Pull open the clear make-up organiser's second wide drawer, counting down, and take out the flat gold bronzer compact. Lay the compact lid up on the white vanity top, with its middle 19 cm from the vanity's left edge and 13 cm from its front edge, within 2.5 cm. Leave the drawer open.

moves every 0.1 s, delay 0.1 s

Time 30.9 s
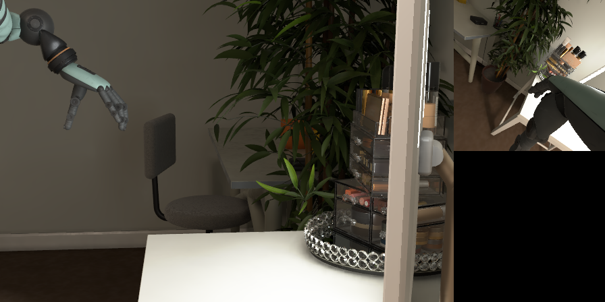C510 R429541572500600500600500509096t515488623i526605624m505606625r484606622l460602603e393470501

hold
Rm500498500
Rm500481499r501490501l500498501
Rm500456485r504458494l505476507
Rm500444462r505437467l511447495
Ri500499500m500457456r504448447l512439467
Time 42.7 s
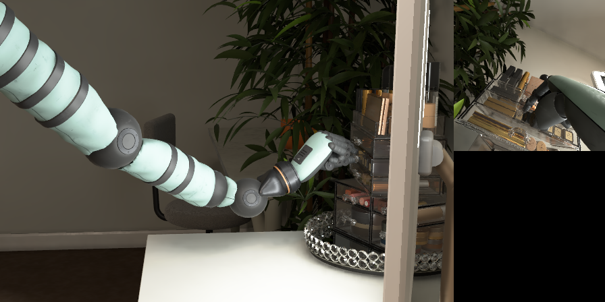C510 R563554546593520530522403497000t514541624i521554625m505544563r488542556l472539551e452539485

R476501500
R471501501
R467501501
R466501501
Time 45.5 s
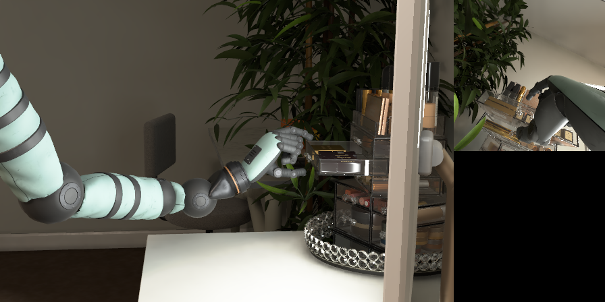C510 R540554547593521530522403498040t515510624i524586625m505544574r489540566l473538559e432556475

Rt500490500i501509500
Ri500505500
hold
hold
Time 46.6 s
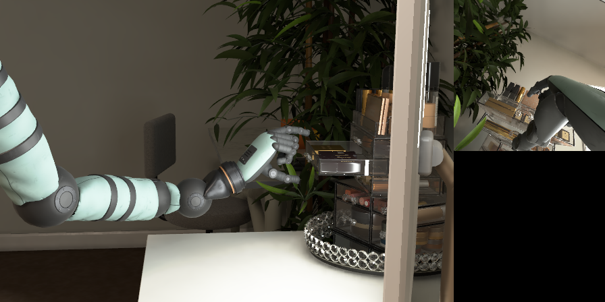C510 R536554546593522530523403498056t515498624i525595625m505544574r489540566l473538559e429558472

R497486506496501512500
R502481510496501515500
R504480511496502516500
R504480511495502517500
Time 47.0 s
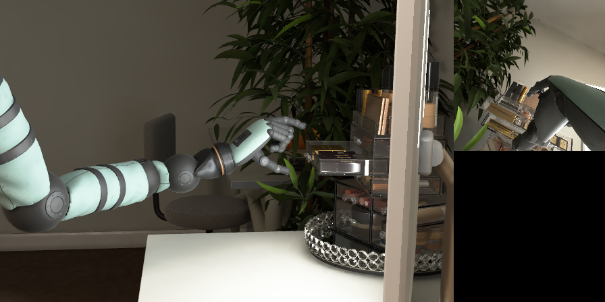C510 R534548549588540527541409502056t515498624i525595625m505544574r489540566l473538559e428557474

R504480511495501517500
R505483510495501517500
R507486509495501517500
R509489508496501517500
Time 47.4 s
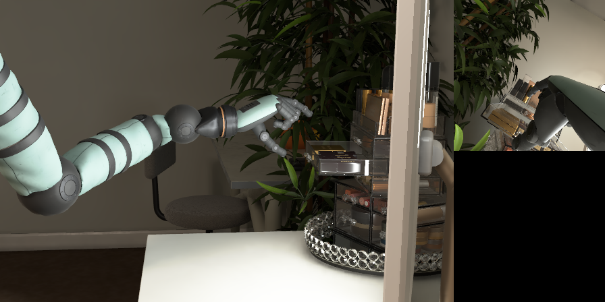C510 R536541554575563521563422508056t515498624i525595625m505544574r489540566l473538559e432551484

R511494506496502517500
R512497504495502518500
R513499504495501518500
R514501503495501517500
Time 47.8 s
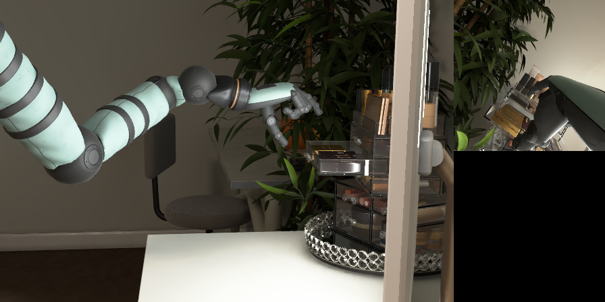C510 R540539556556582515581442511056t515498624i525595625m505544574r489540566l473538559e441539494

R515502502495501517500
R515501503495501517500
R515501503496501517500
R515502503496501516500
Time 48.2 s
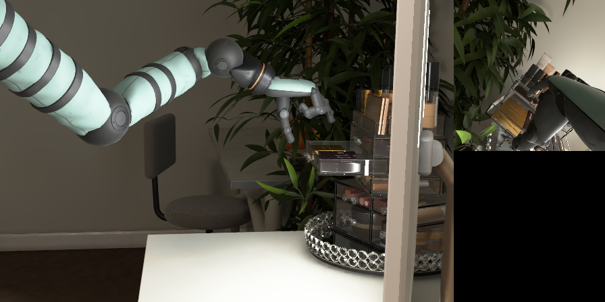C510 R546541557533594507593466513056t515498624i525595625m505544574r489540566l473538559e451522502

R515503502496501514500
R513503501497501510500
R511504500
R507504499
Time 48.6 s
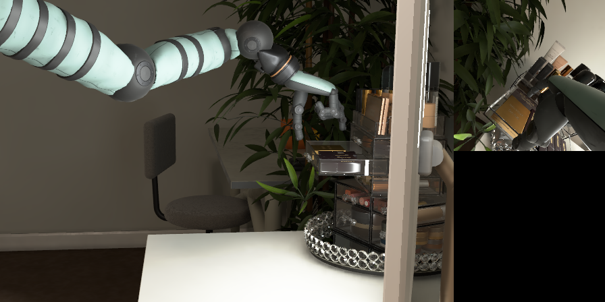C510 R551542558516599502598484513056t515498624i525595625m505544574r489540566l473538559e459508504

hold
hold
hold
hold
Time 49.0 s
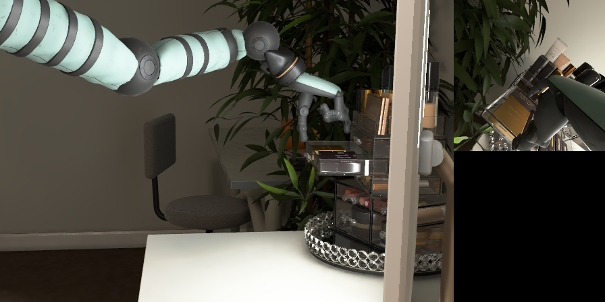C510 R552543558516599502598484513056t515498624i525595625m505544574r489540566l473538559e459508504

R502504501500500504500
R503509500499500507500
R505511499499500508500
R503515499499500509500
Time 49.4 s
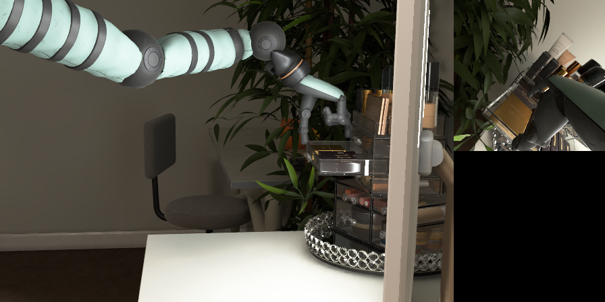C510 R553547558507600501599493513056t515498624i525595625m505544574r489540566l473538559e462503504

R502515500499500506500
R500513500500500502500
R497511500
R496507500
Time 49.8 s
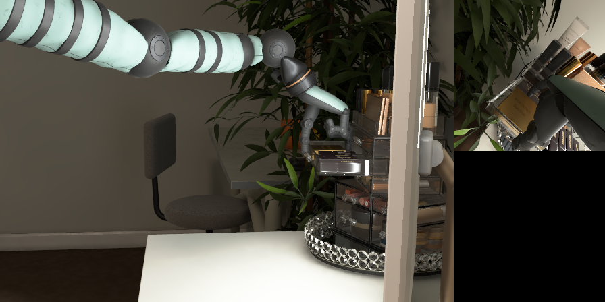C510 R553553557502600500599498513056t515498624i525595625m505544574r489540566l473538559e464502503

R496503501
R496501500
hold
hold
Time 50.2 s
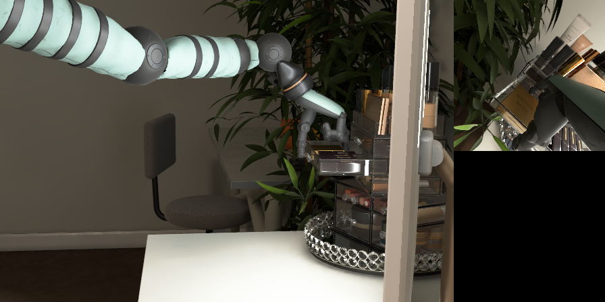C510 R552553557502600500599498513057t515498624i525596625m505544574r489540566l473538559e463504503

hold
R499497501
R498493501i500498501
R498489500500500499500
R498488500
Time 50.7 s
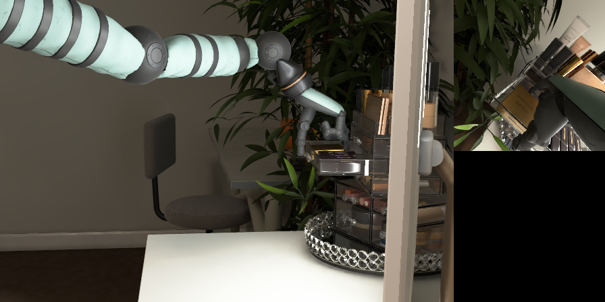C510 R551551558502600500599498513057t515498624i525597625m505544574r489540566l473538559e463503504

R497489500500500498500
R496488501500500497500i500496500
R494490501500500496500
R495491500501500495500i500499500
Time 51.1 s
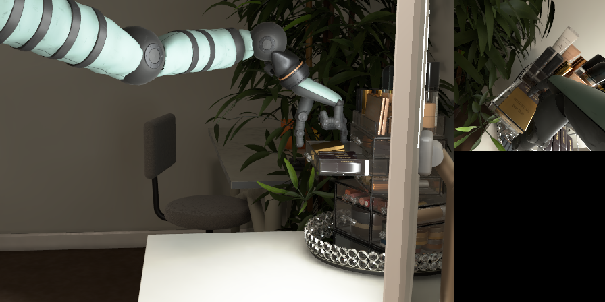C510 R550546558506600501599494513056t515498624i525594626m505544574r489540566l473538559e460505505

R494492499501500495500i500502500
R493493500500500495500
R492494501500500493500
R491497500501500492500
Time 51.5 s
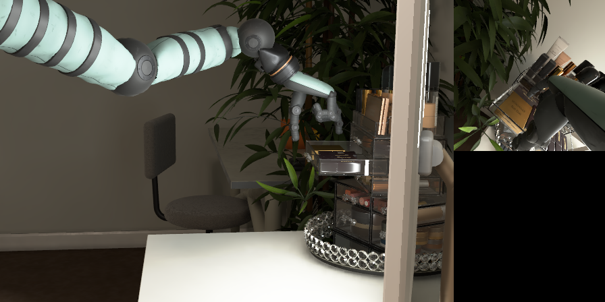C510 R547542558514599502598486513056t515498624i525595626m505544574r489540566l473538559e456511505

R489498500501500492500
R489498500501500492500
R489500501501500491500
R488503500501500490500
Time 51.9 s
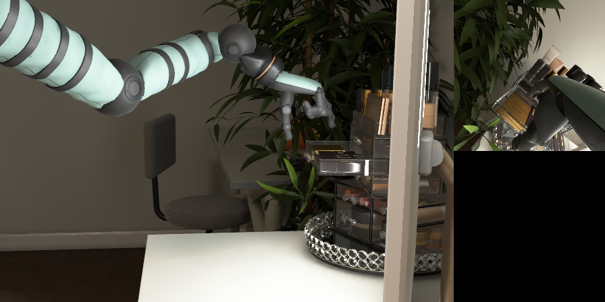C510 R543541558527596504595473513056t515498624i525595626m505544574r489540566l473538559e450521504

R490503500501500491500
R492502501501500493500
R496496501500500496500
R499491501499499498500
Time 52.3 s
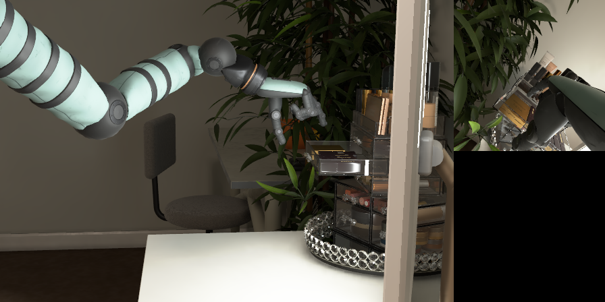C510 R540542558538592505591461512056t515498624i525595626m505544574r489540566l473538559e445528502

R500491503496496496500
R498496503491493494500
R497498504489491493500
R498497505489490492500
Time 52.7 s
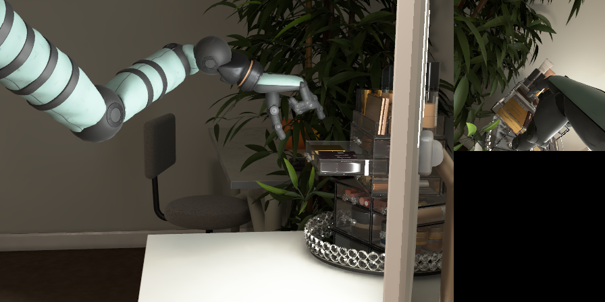C510 R539539559544590500587457523056t515498624i525595626m505544574r489540566l473538559e443529502

R498498504488490492500
R498500504488490492500
R498498504488490492500
R498499504488489492500
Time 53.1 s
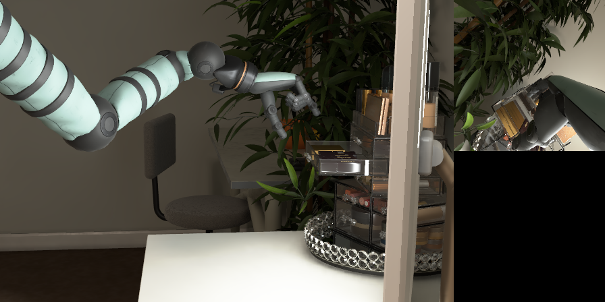C510 R539537561556582492576453544056t515498624i525595626m505544574r489540566l473538559e441533499

R498499504489489492500
R498500503489490492500
R499500503489490492500
R499501502488490492500
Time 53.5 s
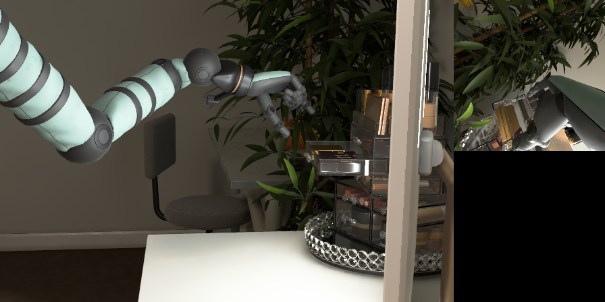C510 R538537562567573488561454564056t515498624i525595626m505544574r489540566l473538559e439538496

R500502501488490492500
R500503501489490492500
R501504500489490492500
R501505499489490492500
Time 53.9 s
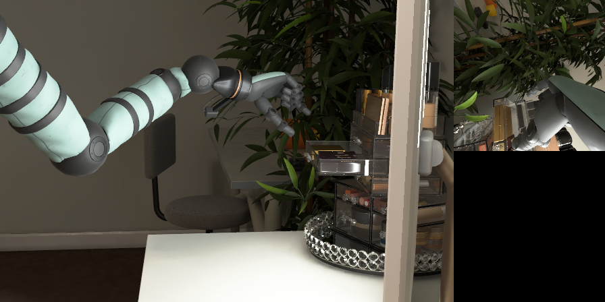C510 R539537563578561487545460580056t515498624i525595626m505544574r489540566l473538559e439543491

R502505499489490492500
R502506499488490492500
R502505500488489492500
R502505500489489492500
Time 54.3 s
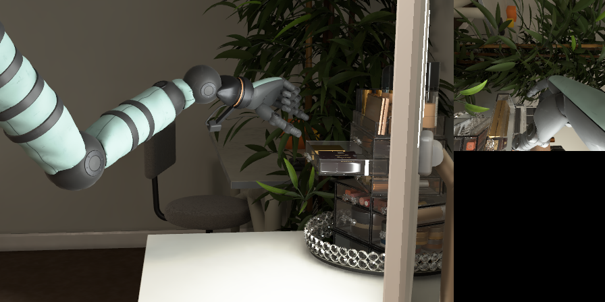C510 R540539563587549490527472592056t515498624i525595626m505544574r489540566l473538559e439547485

R502505499489490492500
R501505499489491492500
R501504499491492494500
R501503499494494496500
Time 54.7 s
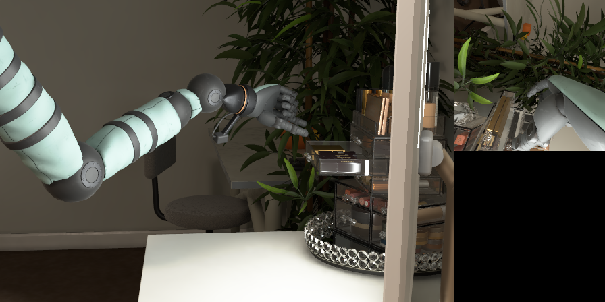C510 R541541563593536496510486598056t515498624i525595626m505544574r489540566l473538559e439550480

hold
hold
R500500500500500500500
hold
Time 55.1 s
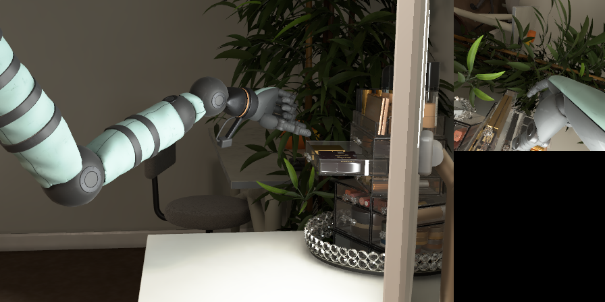C510 R541541562594534498506489599056t515498624i525595626m505544574r489540566l473538559e440550479

hold
R501500500502503503500
R502499500505506505500
R503498501508508507500
R504499499509510509500
